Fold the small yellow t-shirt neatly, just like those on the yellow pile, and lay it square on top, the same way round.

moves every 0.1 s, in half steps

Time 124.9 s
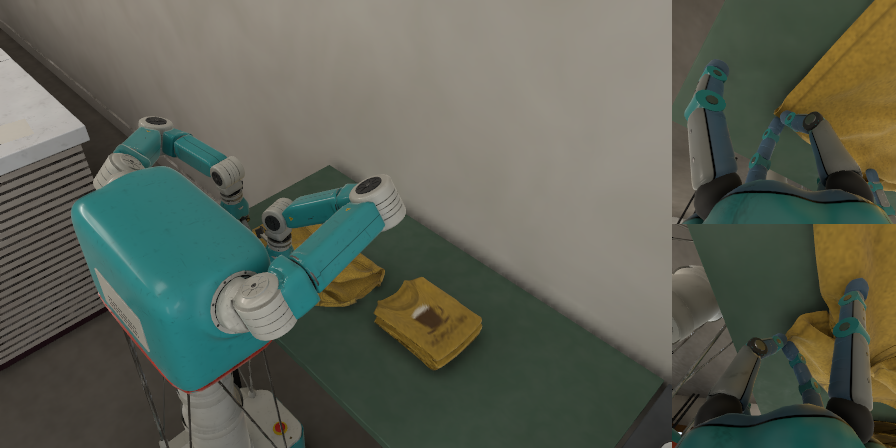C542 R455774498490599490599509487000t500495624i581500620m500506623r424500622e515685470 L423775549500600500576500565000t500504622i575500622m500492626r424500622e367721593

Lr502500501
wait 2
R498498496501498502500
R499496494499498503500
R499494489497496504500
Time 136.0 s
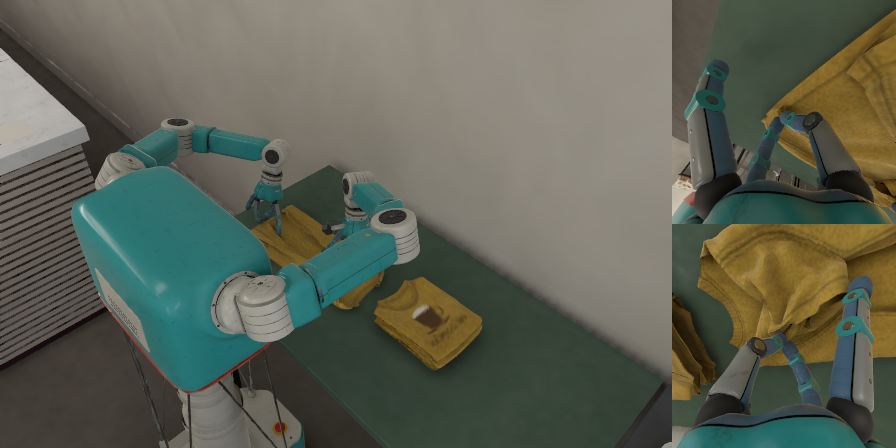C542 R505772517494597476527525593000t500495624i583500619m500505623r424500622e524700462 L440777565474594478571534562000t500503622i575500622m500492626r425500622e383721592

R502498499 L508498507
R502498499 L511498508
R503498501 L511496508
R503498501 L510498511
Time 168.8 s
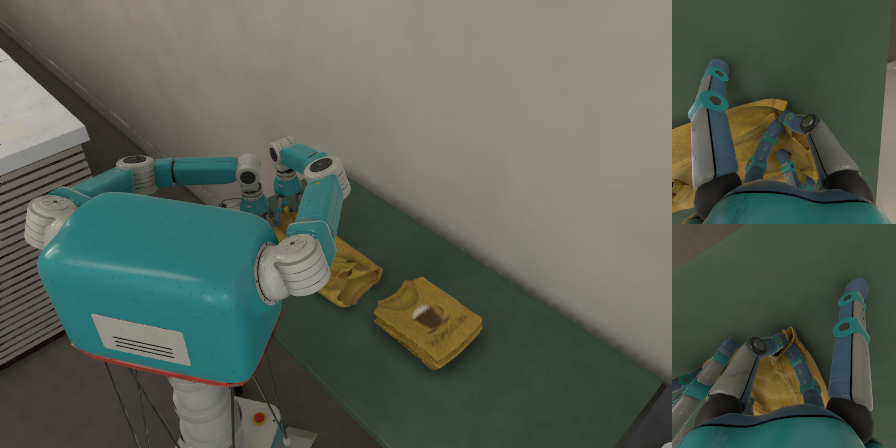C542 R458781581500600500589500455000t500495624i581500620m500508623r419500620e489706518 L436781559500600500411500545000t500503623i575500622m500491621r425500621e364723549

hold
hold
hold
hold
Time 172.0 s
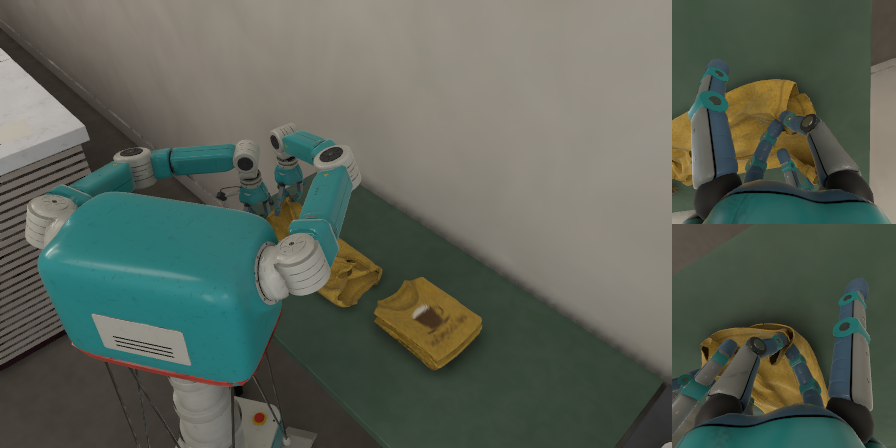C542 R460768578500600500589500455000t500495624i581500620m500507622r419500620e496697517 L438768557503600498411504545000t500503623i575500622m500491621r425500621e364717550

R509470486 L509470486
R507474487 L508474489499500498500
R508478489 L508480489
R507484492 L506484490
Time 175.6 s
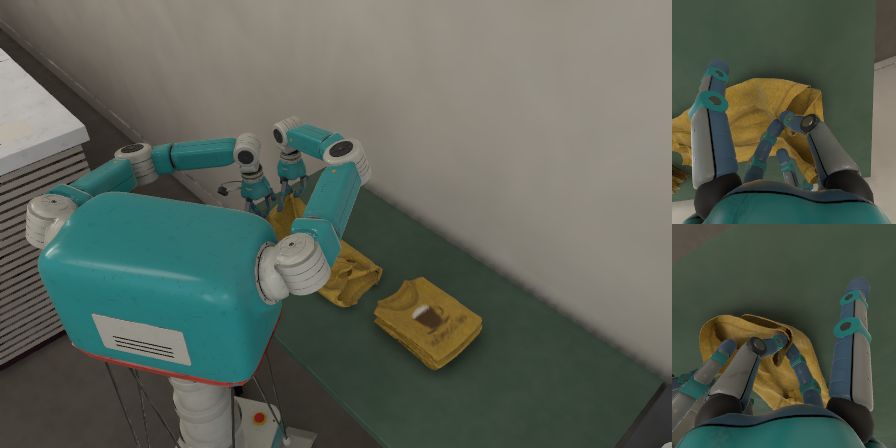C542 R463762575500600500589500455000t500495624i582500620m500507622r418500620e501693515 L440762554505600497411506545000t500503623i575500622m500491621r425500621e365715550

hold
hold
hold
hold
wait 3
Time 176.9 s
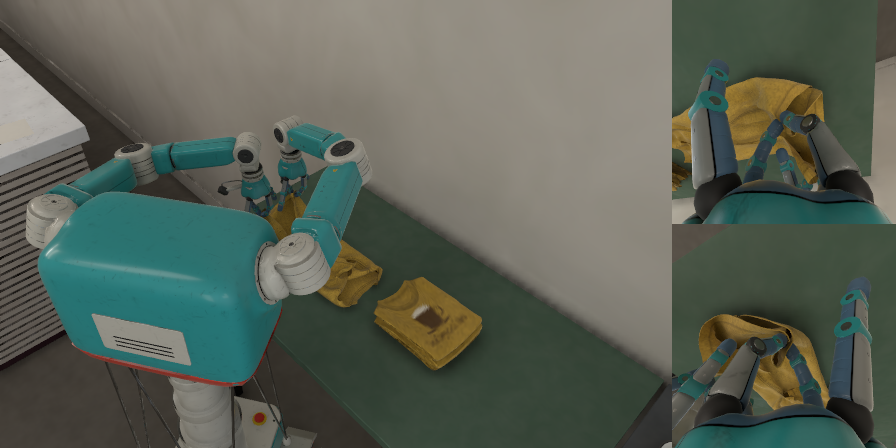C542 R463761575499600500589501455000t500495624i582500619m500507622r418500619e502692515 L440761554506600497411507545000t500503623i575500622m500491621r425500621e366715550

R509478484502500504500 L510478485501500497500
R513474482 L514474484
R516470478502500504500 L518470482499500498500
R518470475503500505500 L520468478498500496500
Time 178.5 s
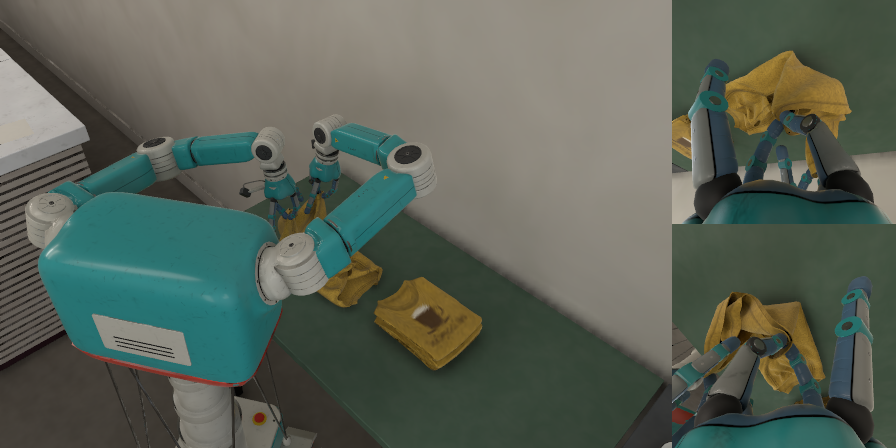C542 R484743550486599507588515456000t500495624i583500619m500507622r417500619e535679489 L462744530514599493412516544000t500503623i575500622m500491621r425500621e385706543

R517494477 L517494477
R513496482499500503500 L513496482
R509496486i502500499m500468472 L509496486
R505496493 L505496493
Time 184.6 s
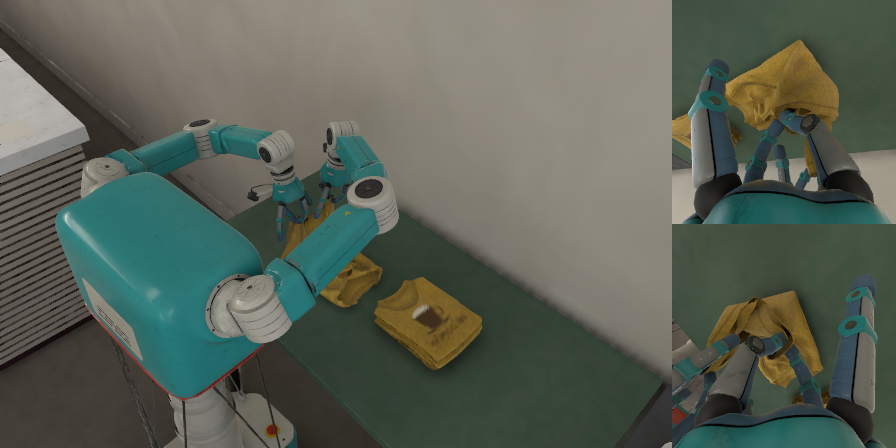C542 R490743545485598508587517454000t500494624i585500618m500507622r417500619e512686470 L467743525516598492413518546000t500503623i575500622m500491621r425500622e406711574

R483498511 L488498507 B497469484
R485498510502496499500 L489498508500496500500 B497468492
R480496513502494499500 L485496510500494500500 B497467492
R483496511500494500500 L486498507500494500500 B498467491
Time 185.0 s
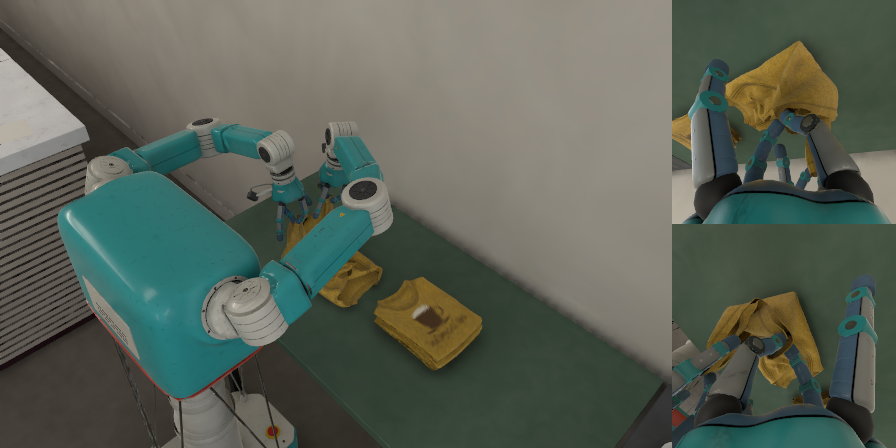C542 R489743546485598508587517454000t500494624i585500618m500507622r417500619e509686469 L467743525515599492413517546000t500503623i575500622m500491621r425500622e407711575

R491498505 L492498502 B498467491
R496498505500498500500 L495498503500498500500 B498466496
R489496506 L493496504 B499466497
R491496505500498500500 L495496503500498500500
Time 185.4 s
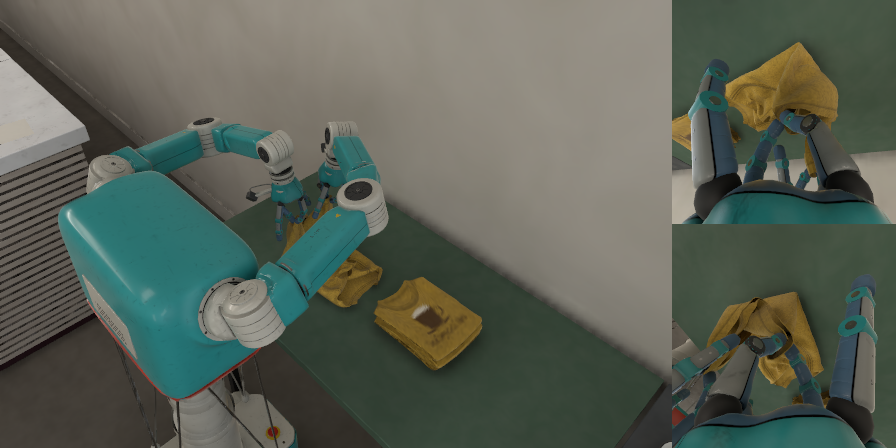C542 R489743546485599508587517454000t500494624i585500618m500507622r417500619e507687469 L467743525515598492413517546000t500503623i575500622m500491621r425500622e408712576

R495498503 L496496502
R491496505500498500500 L494496501502498499500
R493496504 L494498501
L498498501500498500500
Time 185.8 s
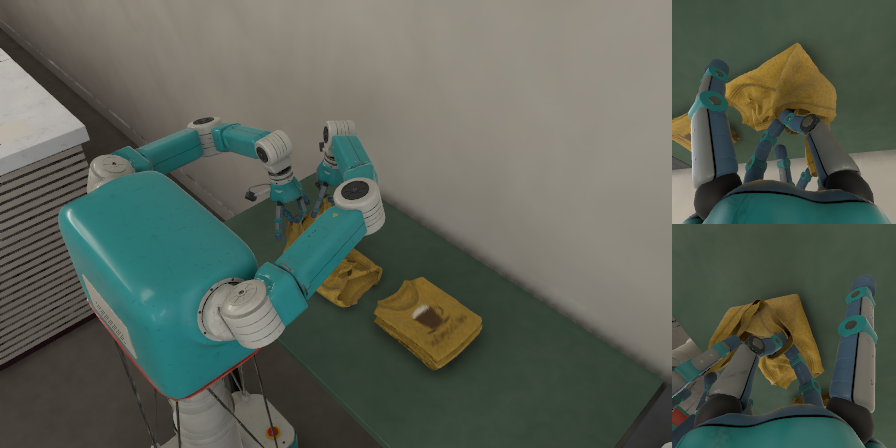C542 R488743547484598508588517455000t500494624i585500618m500507622r417500619e505687470 L466743526516599493412517545000t500503623i575500622m500491621r425500622e408712577

hold
hold
hold
hold
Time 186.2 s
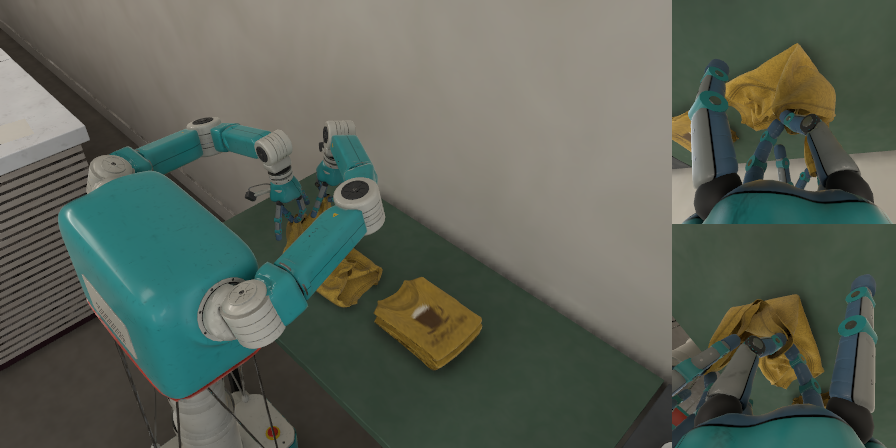C542 R488743547484598508588517456000t500494624i585500618m500507622r417500619e505687471 L466743526515599493412517544000t500503623i575500622m500491621r425500622e407712577

R502494499 L498494496 B500500500
R503490501 L495492491
R508486503499500498500 L493488486501500502500
R509484500 L492486484e506480499
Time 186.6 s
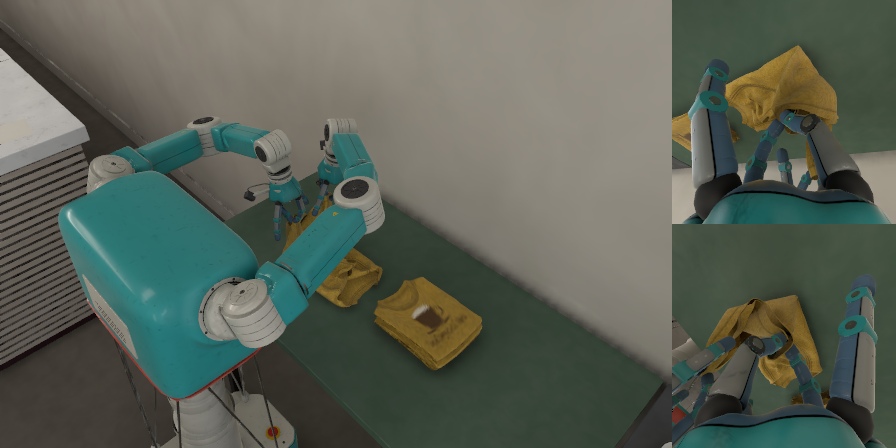C542 R489742547484598507588517456000t500494624i585500618m500507622r417500619e505686471 L465742525515599493412517544000t500503623i575500622m500491621r425500622e408711576

R513484500498500496500 L494484480501502502500e510470497
R516484501 L495486478502502504500e514474493
R516486496500500496500 L494488476e517480489
R516488492500500496500 L496490475502502504500
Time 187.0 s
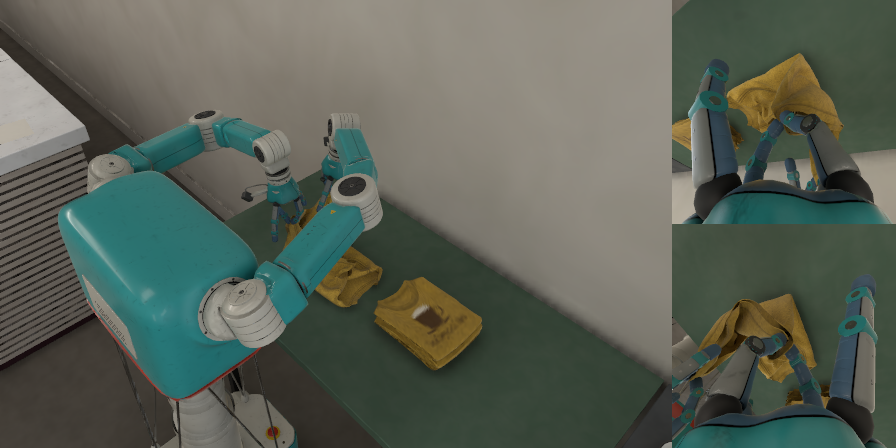C542 R492739547486599506588515456000t500494624i585500618m500507622r417500619e504685471 L464740521513599494412514544000t500503623i575500622m500491621r425500622e410705575

R517492489498500496500 L499494473
R519494488 L502494474501500502500
R519494485499500498500 L505496475501500502500
R519494485498500496500 L508496476501500502500
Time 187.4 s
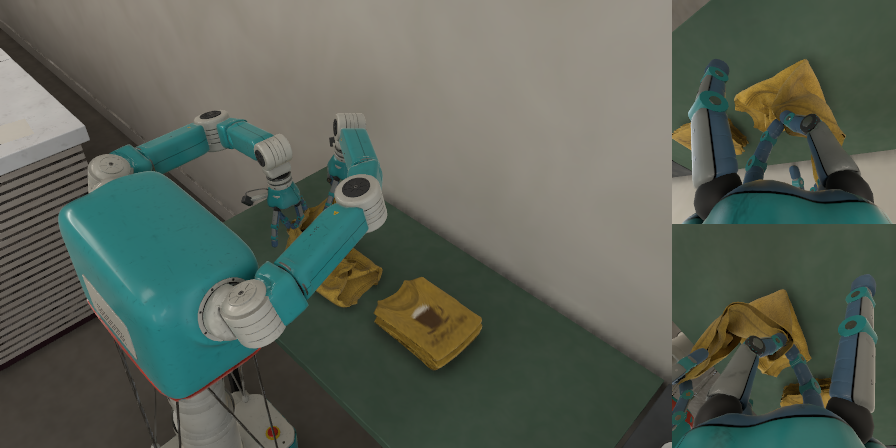C542 R497738545489599506589513455000t500494624i585500618m500507622r417500619e506684469 L465739515511599495412512545000t500503623i575500622m500492621r425500622e415704572

R518496486 L508496477501500502500
R514496488499500498500 L508496480501498502500
R511498490 L508498485
R507498492 L505498488501500502500
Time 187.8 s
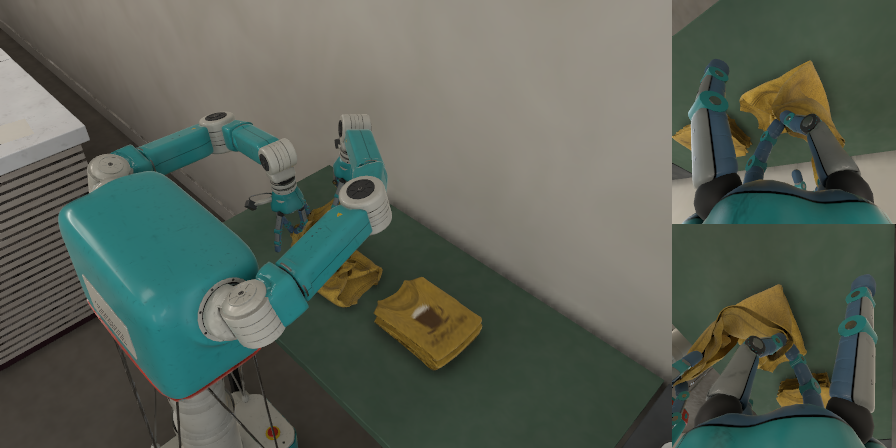C542 R500738542490599505589511455000t500494624i585500618m500507622r417500619e508684467 L467739511510599495411511545000t500503623i575500622m500492621r425500622e419703568

R504498495 Lm500531475
hold
hold
hold
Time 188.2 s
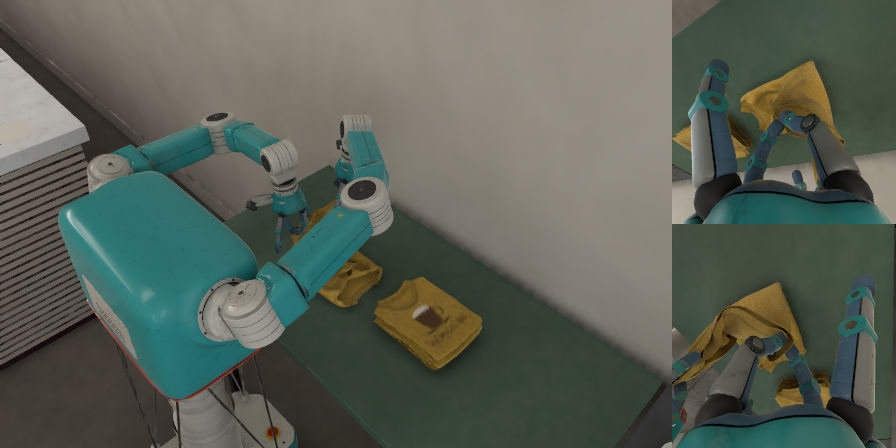C542 R501738542490599505589511455000t500494624i585500618m500507622r417500619e509684467 L467739510509599496411510545000t500503623i575500622m500492621r425500622e419703568

hold
hold
hold
hold
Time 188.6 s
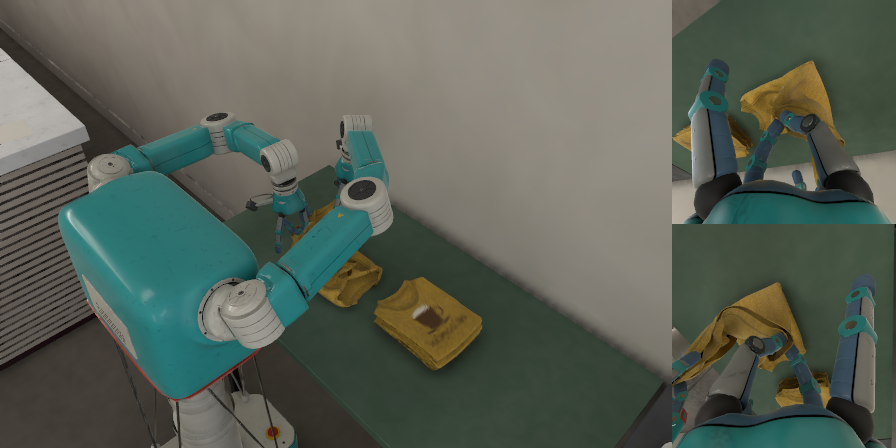C542 R501738542490599505589511455000t500494624i585500618m500507622r417500619e509684467 L467739510509599496411510545000t500503623i575500622m500492621r425500622e419703568

hold
hold
R502498495 L502498495
R506500490499500498500 L506500490
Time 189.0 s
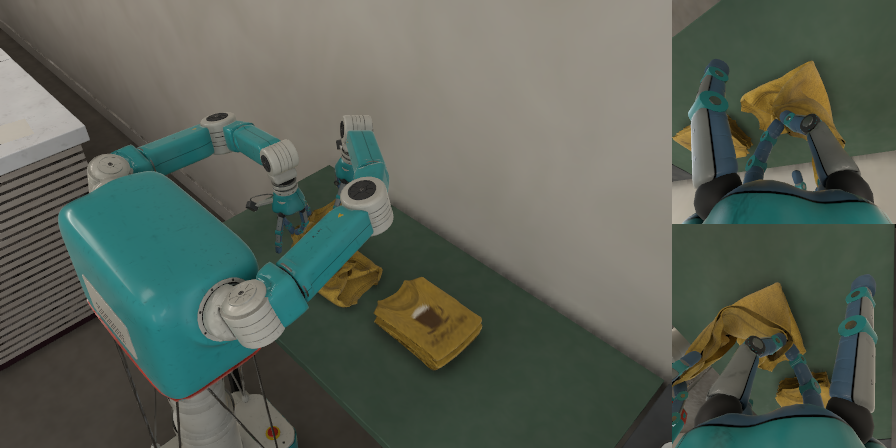C542 R501738542490599505589511455000t500494624i585500618m500507622r417500619e509684466 L467739510509599496411510545000t500503623i575500622m500492621r425500622e420703567

R511504487 L509504484
R514508484499500498500 L512506480
R518510479 L515510476
R521512475499500498500 L518512475501500502500
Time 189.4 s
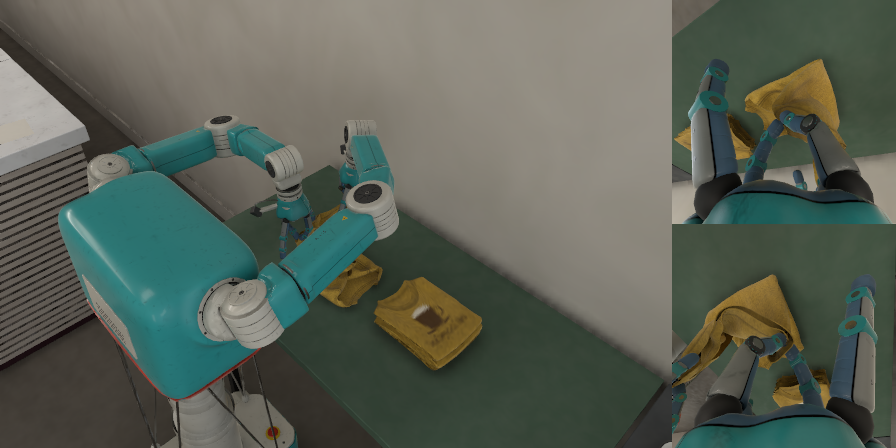C542 R505740538491600504589509455000t500494624i585500618m500507622r417500619e512684463 L470741506509599496411510545000t500503623i575500622m500492621r425500622e423704564

R523514474498500496500 L520516474
R523518474 L522518473
R522520473499500498500 L521520471
R522522473 L521522471501500502500
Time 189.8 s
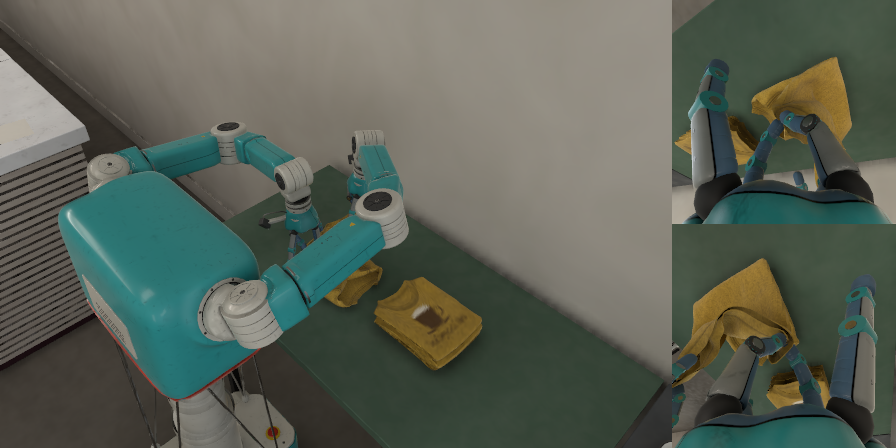C542 R510744533493600503589508455000t500494624i585500618m500507622r417500619e517686459 L475745500508600496411509545000t500503623i575500622m500492621r425500622e427705558

R522526473499500498500 L522524473
R521528475 L520526474501500502500
R519528476499500498500 L519528476
R516528478 L517530477501500502500
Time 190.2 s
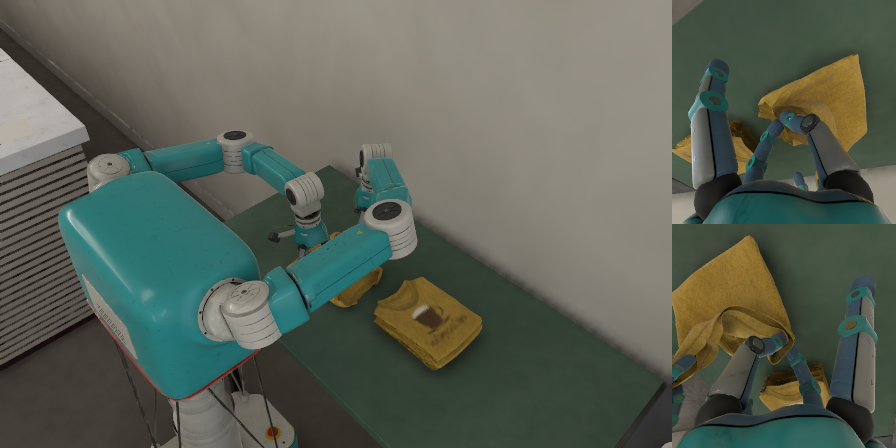C542 R515751527494600502589506455000t500494624i585500618m500507622r417500619e520688454 L480752495506600497411507545000t500503623i575500622m500492621r425500622e431708551

R513526482 L517528480
R511526483499500498500 L514526484
R510524485 L510522485502500499500
R510518488 L509520486
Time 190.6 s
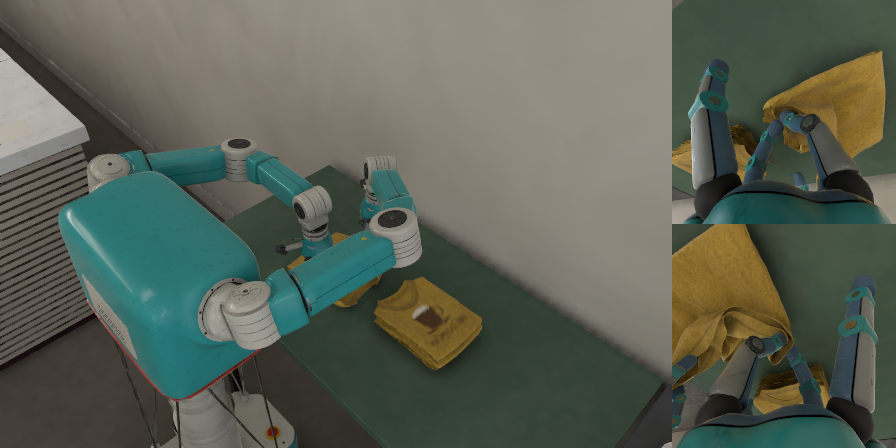C542 R518757524495600502589505455000t500494624i585500618m500507622r417500619e522691451 L483758491505600498411506545000t500503623i575500622m500492621r425500622e433710547

R506514490 L507514492501500502500
R503510492 L503510494
L501504497
hold
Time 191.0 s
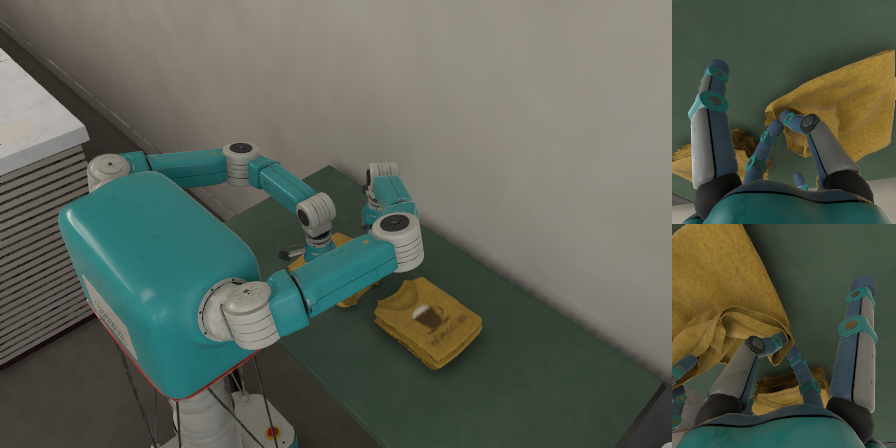C542 R519760522495600502589505455000t500494624i585500618m500507622r417500619e523693450 L485761490504600498411505545000t500503623i575500622m500492621r425500622e434712544

L499498498
hold
hold
hold
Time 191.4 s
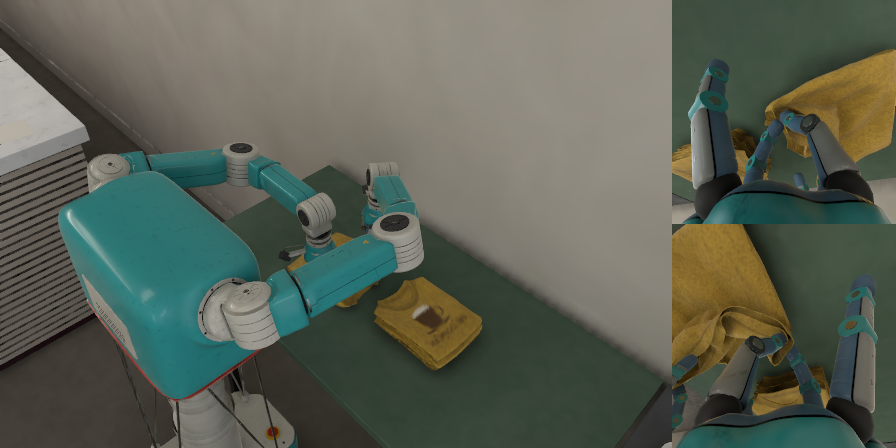C542 R519760522495600502589505455000t500494624i585500618m500507622r417500619e523693450 L485761490505600498411505545000t500503623i575500622m500492621r425500622e434712544

hold
R502500499 L498498496
R504502498 L497502495
R505506497 L498506492
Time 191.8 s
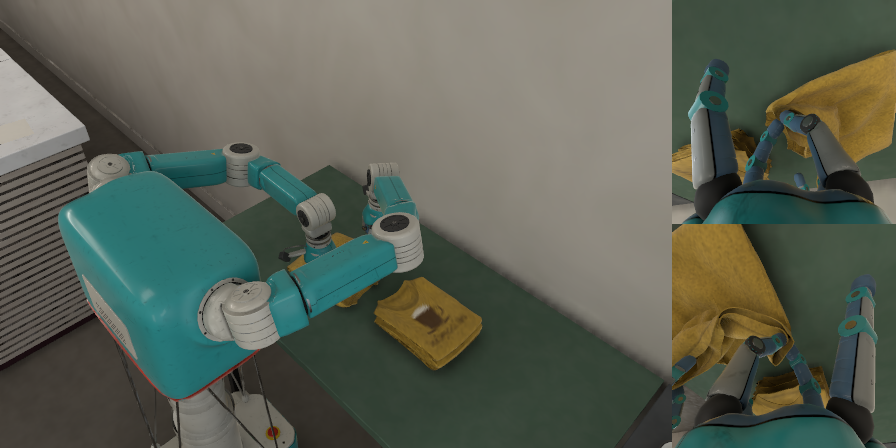C542 R520761522495600502589505455000t500494624i585500618m500507622r417500619e523693450 L485761490505600498411505545000t500503623i575500622m500492621r425500622e434712544

R508508498503500501500 L497508490
R511510499 L498510488
R511510499501500502500 L498510488501500502500
R511510499 L498510488
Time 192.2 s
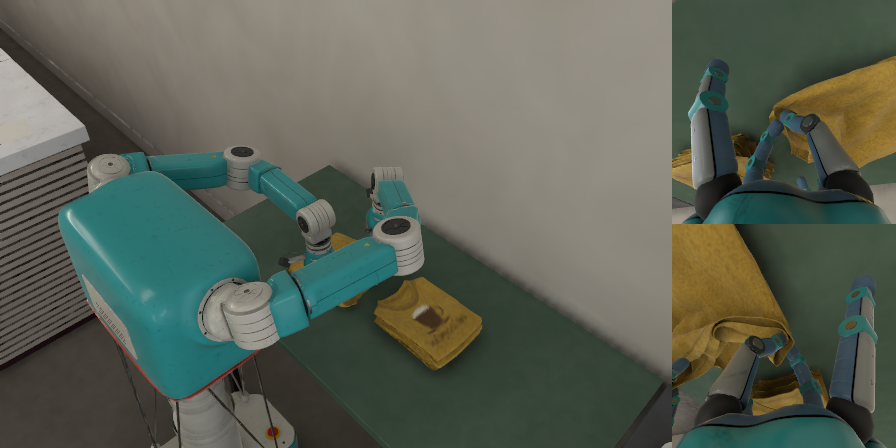C542 R522763522494600503589507455000t500494624i585500618m500507622r417500619e524695450 L484764487504600498411504545000t500503623i575500622m500492621r425500622e434713542

R511510499501500502500 L496512488
R510510497 L496510488
R508508498501500502500 L497508490
R506506499 L498506492501500502500
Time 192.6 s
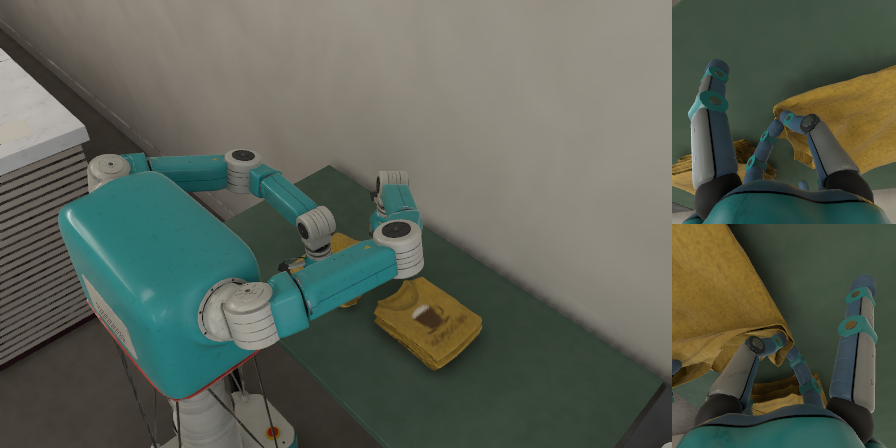C542 R524766522493600503589508455000t500494624i585500618m500507622r417500619e524697450 L484766485504600498411504545000t500503623i575500622m500492621r425500622e435715541

R504502498 L499504494
R502500499
hold
L499498498
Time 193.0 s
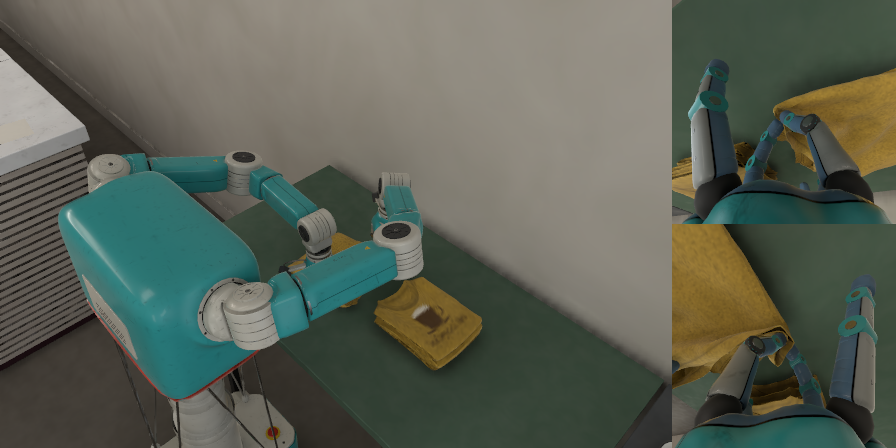C542 R525767522492600504589509455000t500494624i585500618m500507622r417500619e524698450 L484768485503600499411503545000t500503623i575500622m500492621r425500622e435715540

hold
hold
hold
hold
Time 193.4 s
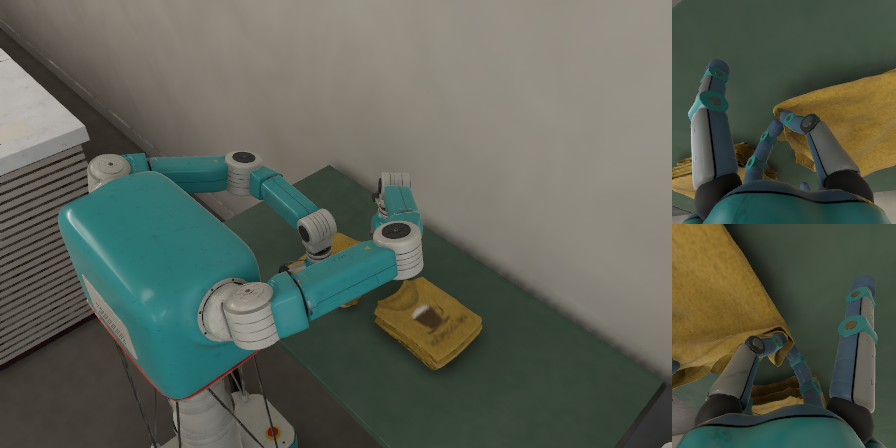C542 R525767522492600504589508455000t500494624i585500618m500507622r417500619e524698450 L484768484503600499411503545000t500503623i575500622m500492621r425500622e435715539

R499496498
hold
hold
hold
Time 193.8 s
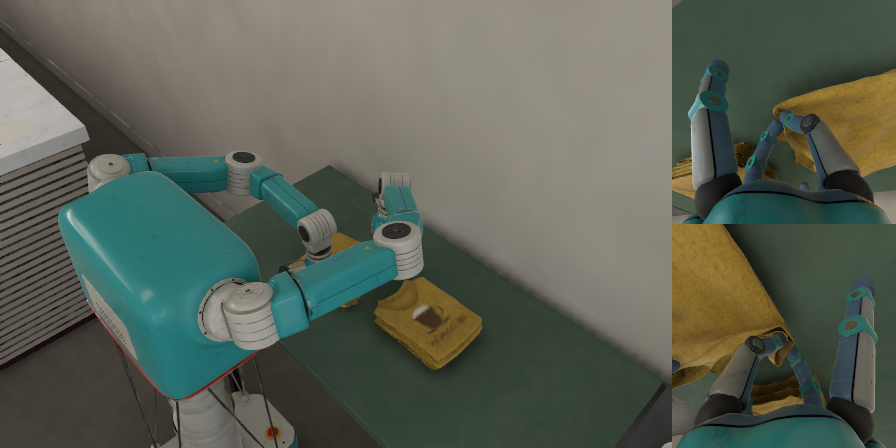C542 R525767522492600504589508455000t500494624i585500618m500507622r417500619e524698450 L484768484503600499411503545000t500503623i575500622m500492621r425500622e435715539

hold
R499500498501500502500 L499500498501500497500
R501504497502500504500 L499502498
R503506496503500505500 L499506498503500496500
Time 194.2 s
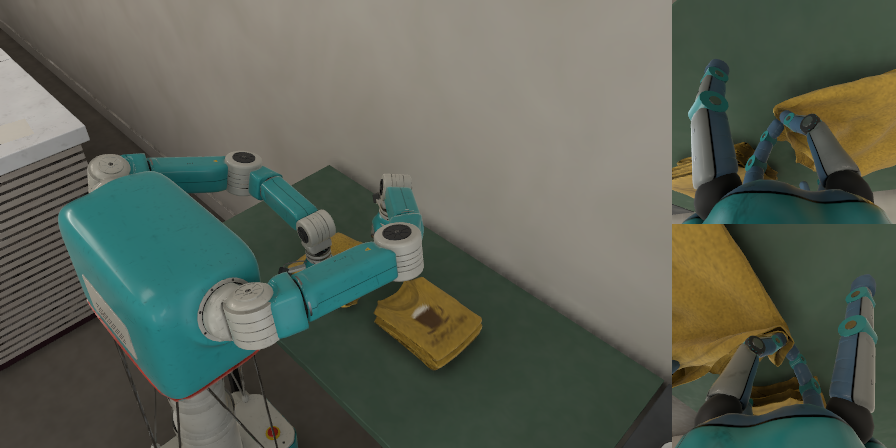C542 R525768522491599505589511455000t500494624i585500618m500507622r417500619e524698449 L484768484504600499411504545000t500503623i575500622m500492621r425500622e435715540

R502508495503500505500 L501508497
R502510495504500507500 L501508497503500496500
R502512495504500507500 L504508498504500495500
R501512493505500509500 L504508498506500495500
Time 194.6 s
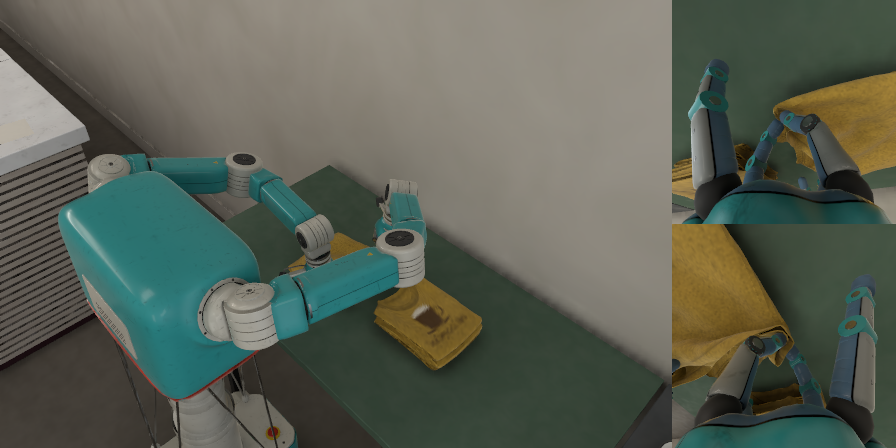C542 R526771521485599507588516455000t500494624i585500618m500507622r417500619e525701447 L485771484507600502411506546000t500503623i575500622m500492621r425500622e435716539

R501510493506500511500 L504508500505500493500
R499508494506500511500 L504508500505500493500
R499508494506500511500 L505506502505500493500
R496504493506500511500 L507502501505500493500
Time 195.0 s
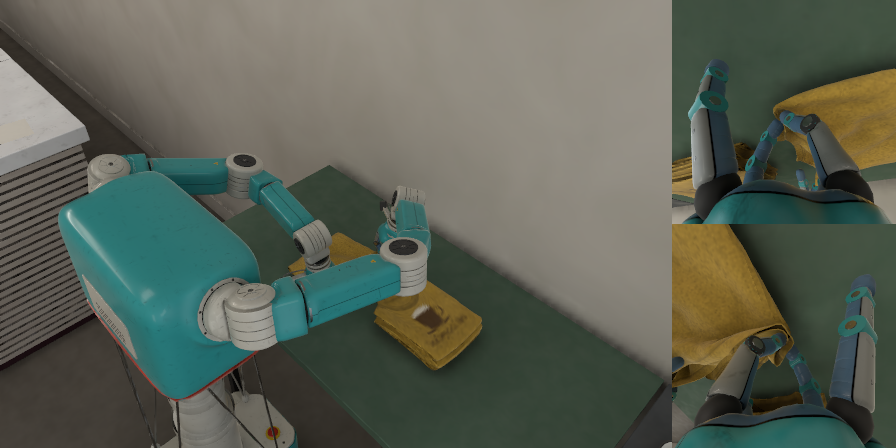C542 R526773520477597511586526456000t500494624i585500618m500507622r417500619e526704445 L487773485513599506412509546000t500503623i575500622m500492621r425500622e435716538

R494504489506500511500 L510502502505500493500
R492504489507500512500 L512502505505500493500
R492502489507500512500 L511502508505500493500
R492500489506500511500 L513500507505500493500
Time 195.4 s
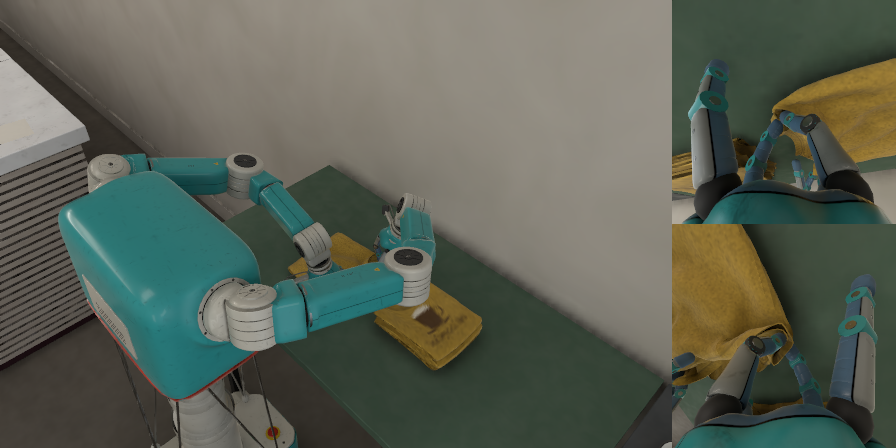C542 R524774518469594516583535458000t500494624i585500618m500507622r417500619e528707441 L489774486518598510412511546000t500503623i575500622m500492621r425500622e435716538

R491498487506500511500 L513498507505500493500
R493498486506500511500 L514498509505500493500
R492498489506500511500 L512498510503500494500
R490498489505500509500 L511498508504500495500
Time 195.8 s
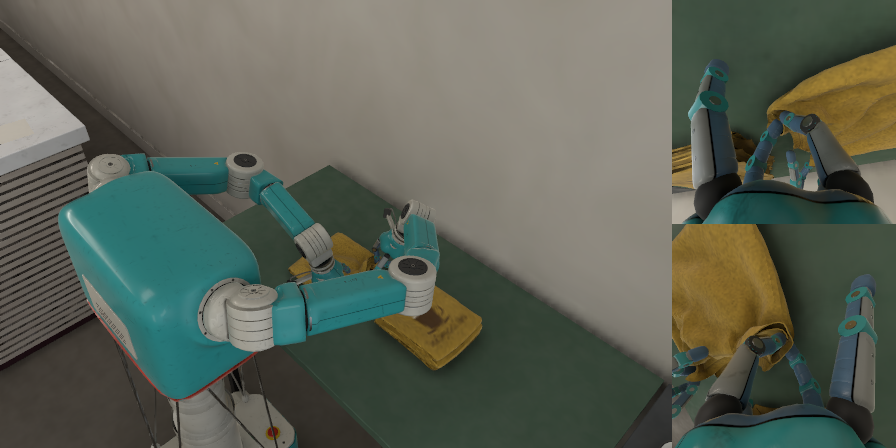C542 R522774516462591519581543459000t500494624i585500618m500506622r417500619e529709436 L492774488522597512413514547000t500503623i575500622m500492621r425500622e436715538

R490498489505500509500 L511498508504500495500
R490498489505500509500 L510496506503500496500
R493498490504500507500 L508496507503500496500
R495498494 L507498505503500496500
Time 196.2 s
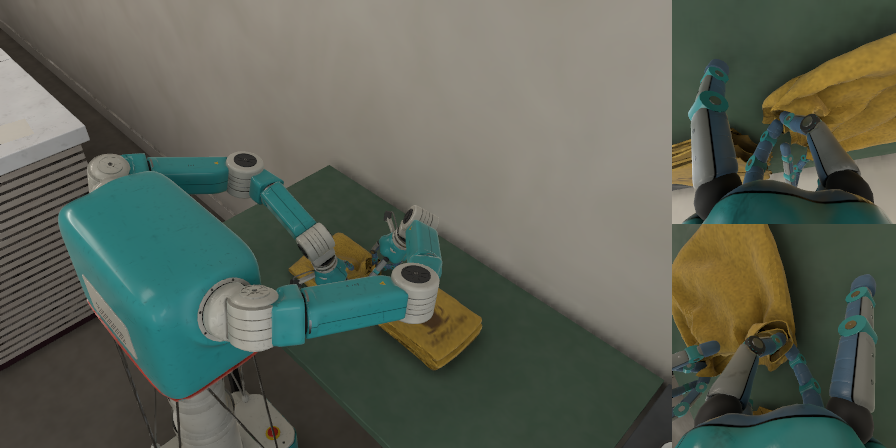C542 R521774514457587522578549460000t500494624i585500618m500506622r417500619e530711433 L495774490525596515413515547000t500503623i575500622m500492621r425500622e436715537

R495498494502500504500 L504498503
hold
L500496500
hold
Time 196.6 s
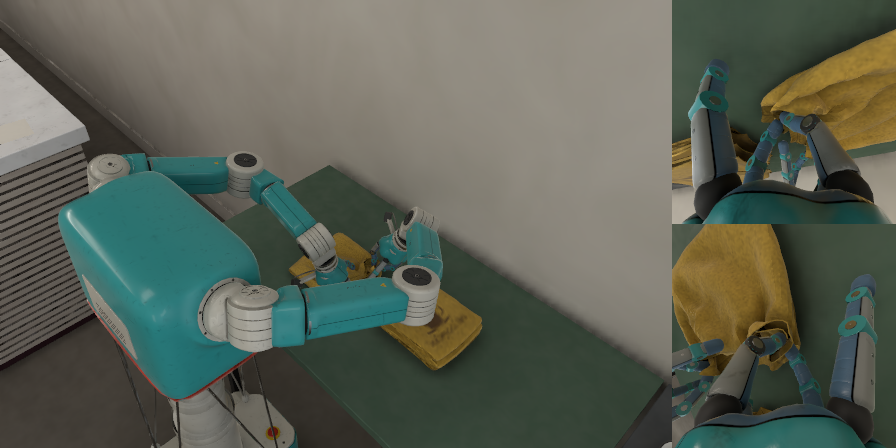C542 R520774513455587522577550461000t500494624i585500618m500506622r417500619e530712432 L496774490526595515413516547000t500503623i575500622m500492621r425500622e436715537

hold
hold
hold
hold
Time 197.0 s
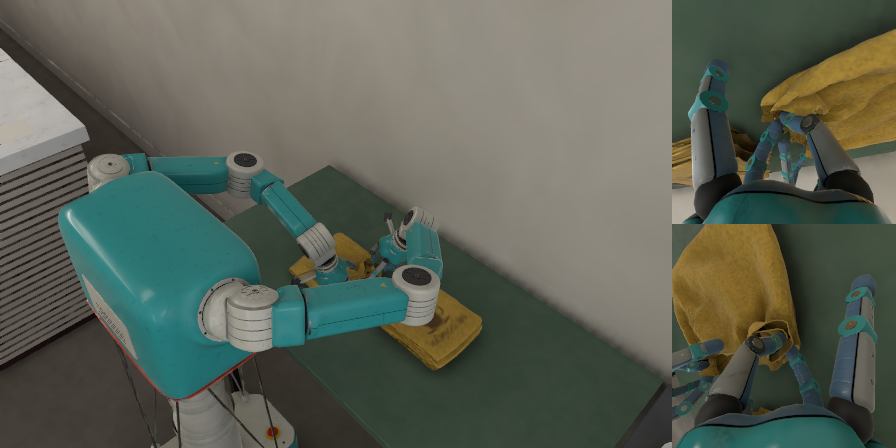C542 R520774513455587522577550461000t500494624i585500618m500506622r417500619e530712432 L496774491526595515413516547000t500503623i575500622m500492621r425500622e436715537

hold
hold
hold
hold
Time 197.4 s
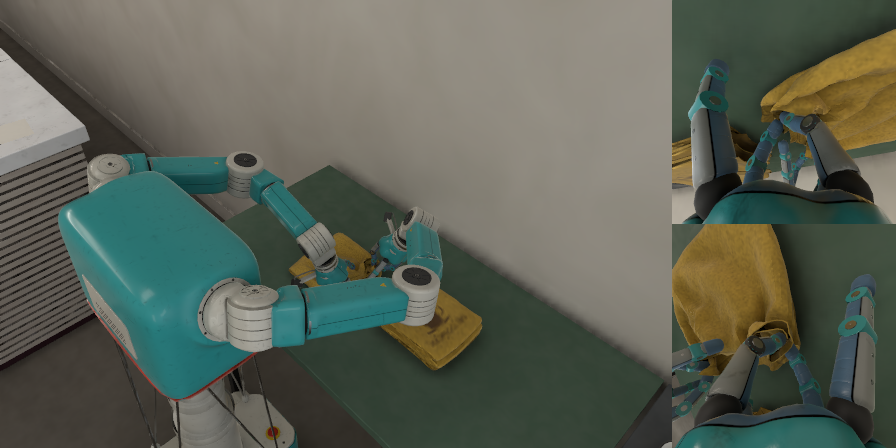C542 R520774513455587522577550461000t500494624i585500618m500506622r417500619e530712432 L496774491526595515413516547000t500503623i575500622m500492621r425500622e436715537

hold
hold
hold
hold
